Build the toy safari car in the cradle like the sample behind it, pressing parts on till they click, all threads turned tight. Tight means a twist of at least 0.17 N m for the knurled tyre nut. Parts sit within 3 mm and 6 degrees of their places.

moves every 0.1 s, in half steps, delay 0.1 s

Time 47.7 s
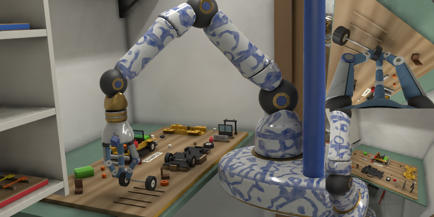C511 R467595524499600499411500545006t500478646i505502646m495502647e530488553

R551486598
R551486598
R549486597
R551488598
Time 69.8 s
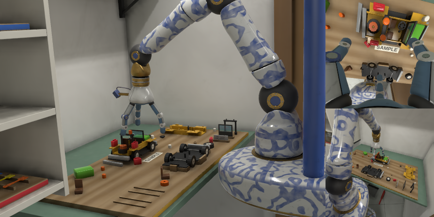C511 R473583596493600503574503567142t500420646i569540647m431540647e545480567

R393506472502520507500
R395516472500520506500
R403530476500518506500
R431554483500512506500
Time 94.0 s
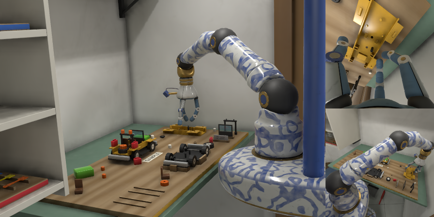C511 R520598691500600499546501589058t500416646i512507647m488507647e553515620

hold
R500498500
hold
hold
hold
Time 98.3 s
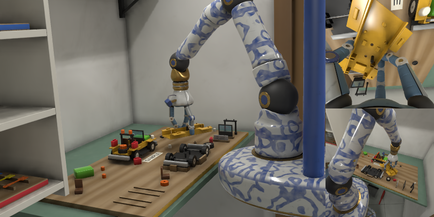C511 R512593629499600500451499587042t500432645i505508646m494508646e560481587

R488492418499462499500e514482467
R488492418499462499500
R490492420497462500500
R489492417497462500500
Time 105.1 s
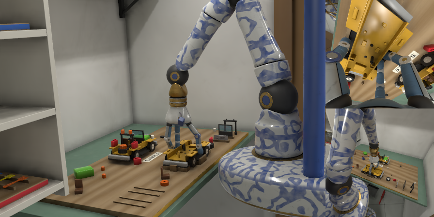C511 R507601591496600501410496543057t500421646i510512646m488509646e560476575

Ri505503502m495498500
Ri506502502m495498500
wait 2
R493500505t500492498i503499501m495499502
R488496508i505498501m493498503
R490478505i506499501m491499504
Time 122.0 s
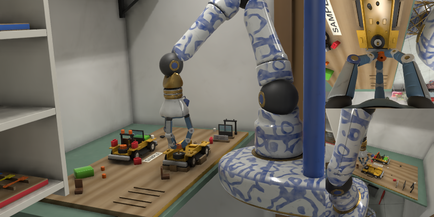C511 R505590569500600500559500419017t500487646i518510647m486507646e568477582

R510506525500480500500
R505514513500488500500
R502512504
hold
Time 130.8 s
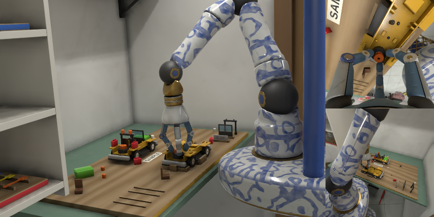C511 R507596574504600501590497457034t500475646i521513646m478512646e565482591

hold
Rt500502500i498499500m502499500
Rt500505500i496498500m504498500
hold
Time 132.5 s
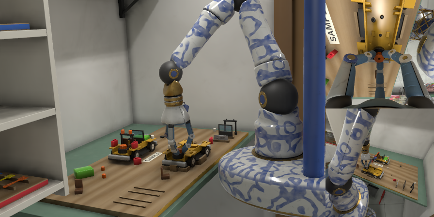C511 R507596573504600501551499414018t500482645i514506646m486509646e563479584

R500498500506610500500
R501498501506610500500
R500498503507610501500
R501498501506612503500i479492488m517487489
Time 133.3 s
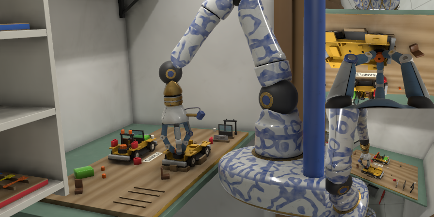C511 R506596573504600501412504453018t500482646i514507646m486509646e561475571

R501498501504610501500
R501498501504610501500
R503500500506610500500
R501500501506610500500i480494489
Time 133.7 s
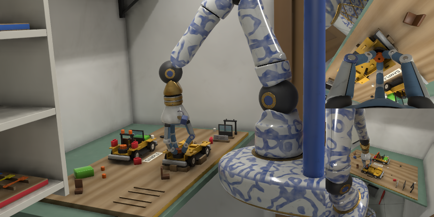C511 R506596573503600501405503530018t500482646i514507645m485509646e560474567

R501500501506612500500e500500494
R501498501504610501500
R501498501504610501500
R503498500506610500500
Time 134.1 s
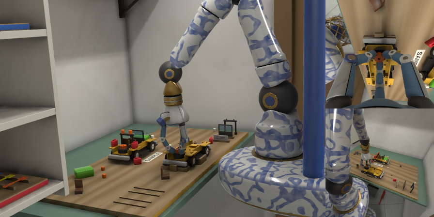C511 R506596574504600501456501590018t500482646i513508645m485508646e559474565

R500500500506610500500
R500500500506610503500
R500498500506612503500i481493490m520487487
R501496499506612500500
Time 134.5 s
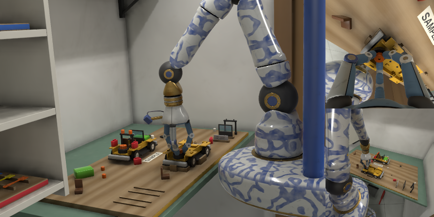C511 R506597574503600501533498594018t500482646i513508645m485509646e559474563

R500498500506604500500
R500498500504566501500
hold
hold
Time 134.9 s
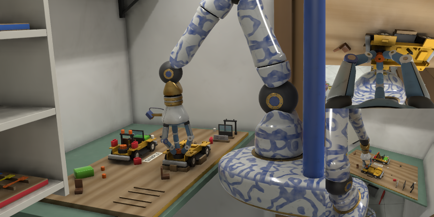C511 R506596573503600501581497559018t500482645i514509646m485509646e558474561

hold
Rt500507497i489496495m510493494
Rt500499500i500499500m501500500
Ri501500500m499500500
Rt500498500i501501500m499501500
Rt500498500i501502500m499501500
Rt500498500i502502500m498501500
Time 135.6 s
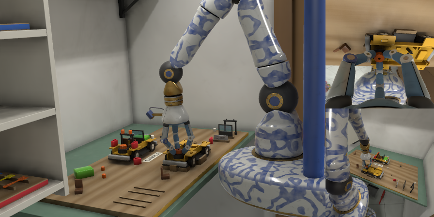C511 R506596573503600501581496559022t500480646i515509646m483510647e558474560

Rt500497500i503502500
Rt500499500i504502500m497501500
Rt500499500
Rt500499500i503501500
R500502500500492500500
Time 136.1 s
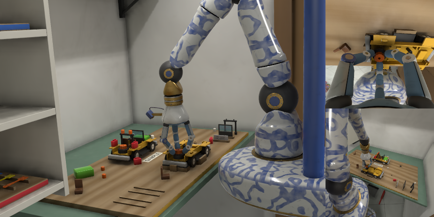C511 R506596573503600502581496559029t500477646i519512646m480511647e558474560

R500502500500478500500t500498501m499501500
R501502501499452499500
R501500501497420497500
R500500500496400499500
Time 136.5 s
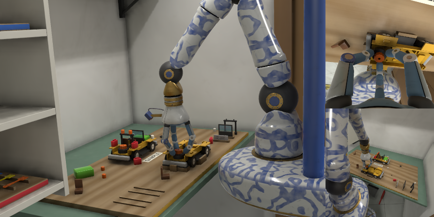C511 R507597574503600502569496572033t500476647i521512646m479512647e558474561

R500498500496394499500
R500498500496394499500
R500500500494392497500e502500518
R500500500494392497500
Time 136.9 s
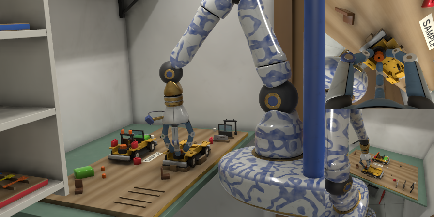C511 R507596574503600502501498600033t500475647i521512646m479512647e559474562

R499500501496394499500
R500500500496394499500
R500500500494392497500
R500500500494392497500
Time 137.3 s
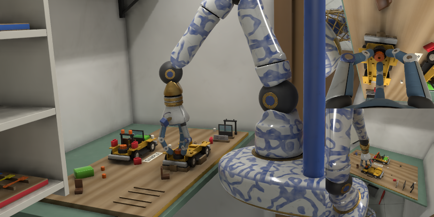C511 R506596574503600502431501572033t500475647i521512646m479512647e559474565

R500500500496394499500
R501500499496394499500
R500500500496392499500
R500500500496392499500e504504522
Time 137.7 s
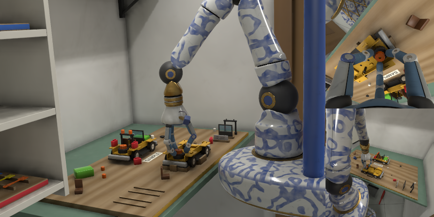C511 R507597573503600502400503502033t500475647i521512646m479512647e560474568

R501498501497392497500
R501500501496394496500
R500500500494394497500
R500500500496392499500
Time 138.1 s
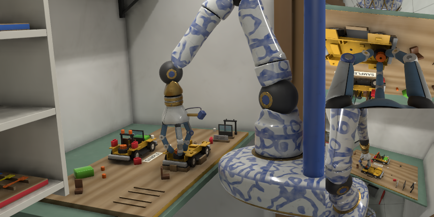C511 R507596574504600502427504431033t500475647i521512646m479512647e561475572

R500500500496392499500
R500500500494392497500
R499500501494394497500e507512536
R500500500496394499500
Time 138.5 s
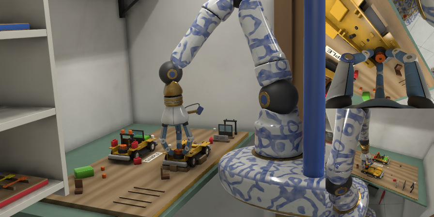C511 R507596574504600502497502400033t500475647i521512646m479512647e562476577

R500500500496392499500
R501500499496392499500
R500500500496392499500e509522552
R501500501496418499500
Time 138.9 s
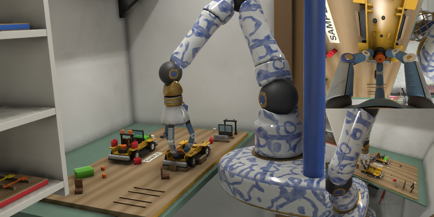C511 R506596573504600502569499427033t500475647i521512646m479512647e563479585

R500500503499458499500
hold
hold
R500500500
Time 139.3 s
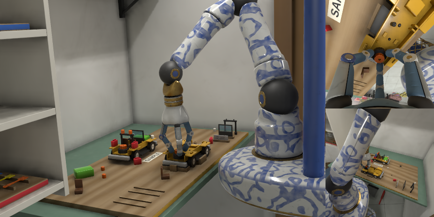C511 R507596574504600502591498458033t500476647i521512646m479512647e564482591

Rt500505500i496498500m505497500
hold
Rt500506500i496498500
Rt500505499i496497500m500500499
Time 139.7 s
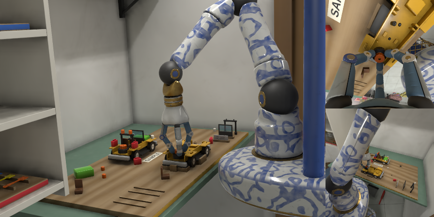C511 R507596574504600502591498458026t500480647i518511646m482511647e564482591

R500500500t500505500i496497500
Rt500500499
Rt500503498i496497498m506497498
Rt500509496i489493494m513493495
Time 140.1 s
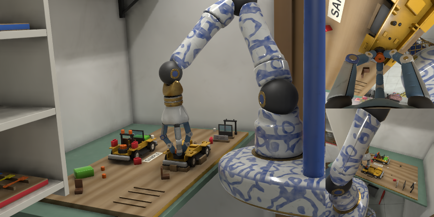C511 R506596574504600502591498458023t500482647i516509647m481511646e564482591

Rt500510496m513493495
Rt500511495i488493493m515491493
R500500500500524500500t500512494i487492492m516491492
R500500500501566501500
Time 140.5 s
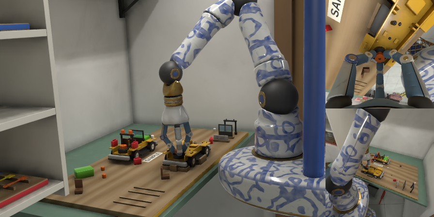C511 R507596574504600502590498456021t500482647i515509646m482511647e564482591

R500500500504598501500
R500500500507608501500t500512494i485493492m516489491
R500498500507610501500t500514494i483492491m518488490
R500498500506610503500t500515492i481491489m520487488
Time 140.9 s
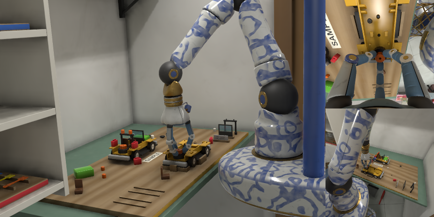C511 R506597573504600502542500409021t500483646i516507646m483511647e563479583

R501498501504610501500t500516492i480491488
R501498501504610501500
R500498500506610500500
R500498500506610500500
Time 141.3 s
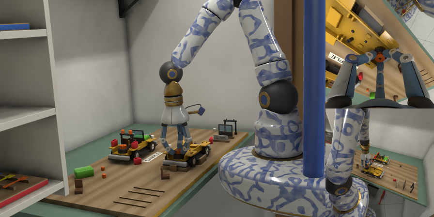C511 R507597574503600501463502407020t500484646i516507646m483511647e562476575

R500500500506610500500
R500500500507612501500
R500498500506610503500t500513494i483493491m518489490
R501498499504610501500t500510495i486495494m515490492
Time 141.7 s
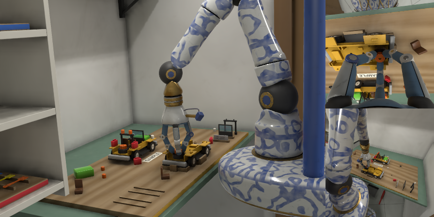C511 R506597574503600502408504462020t500484646i516507645m483511647e560475570

R501500501504610501500t500512494i484493492m517489490
R500500500504610501500t500510495i486494494m515490492
R500498500504610501500
R500498500504612501500
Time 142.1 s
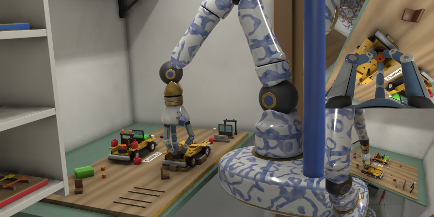C511 R506597573503600502408502539020t500483646i516507646m483511647e560474566

R500500500504612501500t500511495i485494493m516490491
R501500501504610501500t500513494i483493491m517489490
R501500501504610501500t500511495i485494493m515490491
R500500500504610501500i485495493m514491492
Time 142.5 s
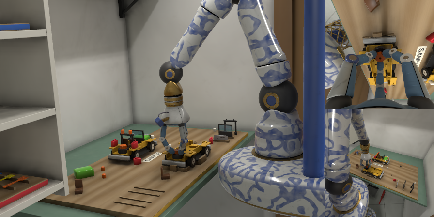C511 R506597574503600502464499593020t500483646i517507646m484511647e559474564

R500498500504610501500t500512494i483494492m513492492e498500496
R500498500504610501500t500511495i485496493m511493494
R501500501504610501500i484495492
R501500501504610501500i483494492m512493494
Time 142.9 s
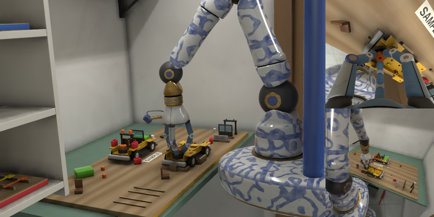C511 R506597573503600501542497591019t500484646i517507646m486509646e558474562

R501498501504588501500t500513494i481493490m514492492
R501500501503544500500t500514493i479492488m515491491
R501500501501512499500t500515492i478491487m516491490
hold
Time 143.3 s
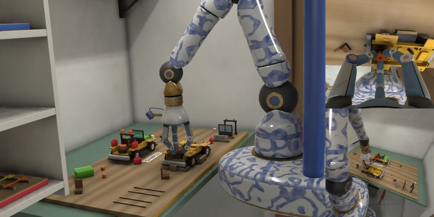C511 R506597573503600501580497560018t500484646i517507646m486509646e558474561

hold
Rt500508497i488495495m508495496
Rt500500501i499500500m500499500
Rt500499500i501500500m499500500
Rt500498500i501501500m499501500
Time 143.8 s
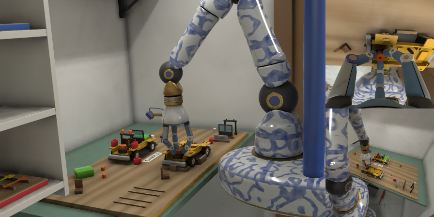C511 R506596573503600501580497560020t500483647i518507647m485510646e558474561

Rt500498499i501501499m499501499
Rt500498499i502502499m498502499
Rt500495500i503504500m496502500
Rt500495500i502504500m496502501
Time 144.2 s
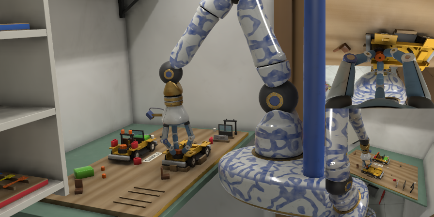C511 R507597573503600502580496560025t500480646i520508646m484511645e558474561

Rm496501501
hold
R500500500500492500500
R500500500500478500500
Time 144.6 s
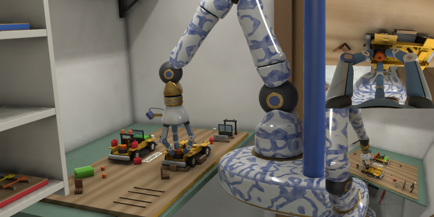C511 R506597573504600502580496560033t500475646i521511646m480512646e558474561

R501500501500450500500
R501500501499420499500
R500500500496400499500
R500500500494394497500
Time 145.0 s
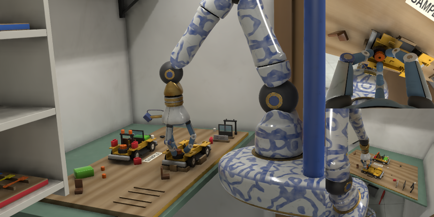C511 R507597574503600503547496588033t500475646i522512646m479512646e558474561

R500500500496392496500
R500500500497394497500
R500500500496394499500
R500500500494394497500e506502517
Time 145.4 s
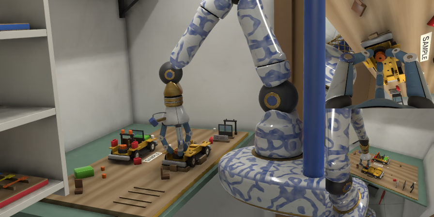C511 R507597573503600503472498596033t500475646i522512646m479512646e558474563

R500500500494392497500
R499498501496392499500
R500498500496392499500t500500501i500501501
R500500500496394496500
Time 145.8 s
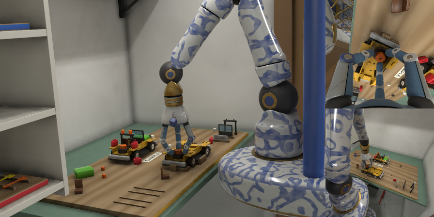C511 R506597574503600502412501548033t500475646i522512646m479512646e560474566

R500502500496394496500
R500500500496394499500
R501500501496392499500e505502521
R501500501497392497500
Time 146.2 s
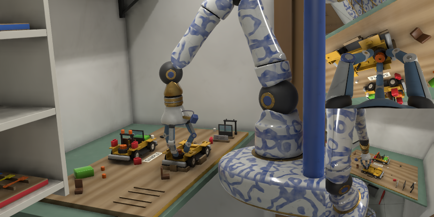C511 R506597574503600502404504473033t500475647i522513647m479512646e560475568

R500500500496392496500
R500500497496394496500
R500500500496394499500
R500500500496394499500
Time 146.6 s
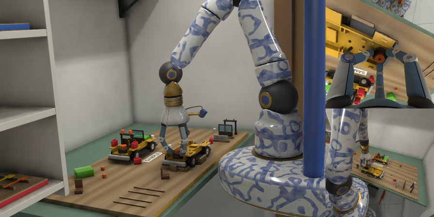C511 R506597573504600503451504413033t500475647i522513647m479512646e561475573

R500500500494394497500e507508534
R500500500496392496500
R501500501497392497500
R500500500496394499500
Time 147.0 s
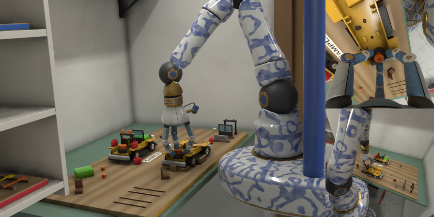C511 R506597574504600503527501404033t500475647i521512647m479512646e562477579

R500500500494394497500
R500500500494394497500e509522552
R500500500496416499500
R500500500499458499500
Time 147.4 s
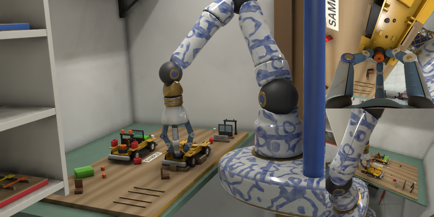C511 R506597573503600502586498449033t500475647i521512647m479512646e564480588

R500500500500490500500
hold
hold
R500500500500500500500t500506500i495497500m504498501
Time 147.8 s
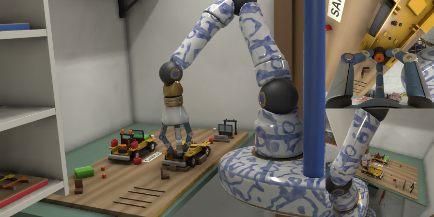C511 R506597574503600502591498458033t500475647i521512647m479512646e564482590

hold
Rt500506500i495497500m504498500
Rt500506499i495497499m506496499
Rt500501499i499499499m506496499
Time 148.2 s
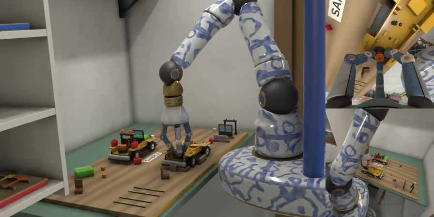C511 R506596574503600502591498458025t500480647i517510647m482511647e564482590

Rt500505498i494496497m506496497
Rt500511495i486492493m513492493
Rt500518492i479488488m520488488
R503500500501524501500t500518491i480489488m521487487
R503500500504566501500t500518491
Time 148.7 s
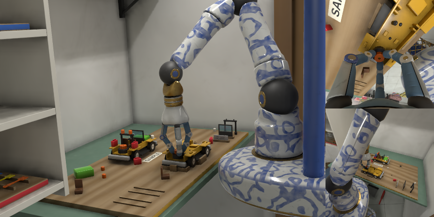C511 R506597574503600502590498457022t500481647i515508646m483511647e564482590

R501500501504598501500
R501500501504612501500
R501500501506612500500
R501500501506612500500
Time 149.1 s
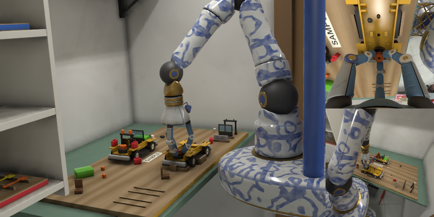C511 R506597573503600502542500409022t500481647i515507646m483511647e563478583

R501500501507610501500
R503500503507612501500
R503500503506612500500
R501500501504612501500
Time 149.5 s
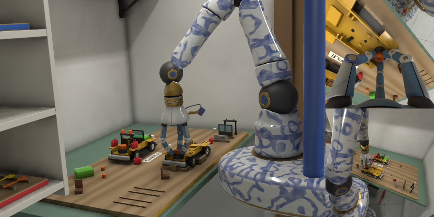C511 R506597573502600502464503407022t500482647i515507646m483512647e562476575

R501500501504612501500
R501500501506612500500
R501500501504610498500
R501502501503610500500
